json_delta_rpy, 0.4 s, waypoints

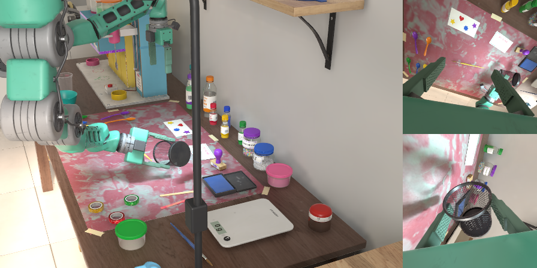R 443 18 75, 88 -34 -34, 45 36 82, 78. L 549 261 291, 0 0 -100, 0 -100 0, 104. Base. Camera -268 -1329 864, 48 77 -43, 85 -53 -1

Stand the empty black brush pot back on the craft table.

{"right": {"position": {"x": 41.7, "y": -63.5, "z": 77.4}, "rotation": {"roll": 24.6, "pitch": -6.9, "yaw": -10.3}, "grip": 0.67}, "left": {"position": {"x": 0.1, "y": -0.1, "z": 0.1}}, "base": {"forward": -0.1, "left": 0.2, "turn_left": 0.0}}
